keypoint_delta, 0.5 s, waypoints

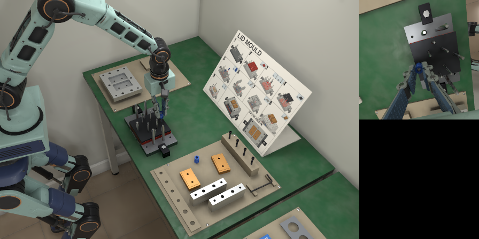R -59 973 949, 0 100 0, -87 0 -49, 16. Base. Camera 1059, 1 73 68, 100 -1 0

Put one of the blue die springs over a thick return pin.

R500512500492500495508500504
